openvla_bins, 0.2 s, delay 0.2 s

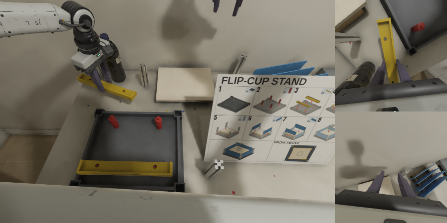R 184 -326 471, 24 3 97, 91 35 -23, 50. L -256 -109 610, -7 55 83, -41 75 -52, 37. Base. Head 3 56. Camera 1331, 0 -56 -83

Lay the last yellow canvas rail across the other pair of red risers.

128 128 128 128 128 128 99 128 135 107 125 164 176 0 128 128 128 128 128
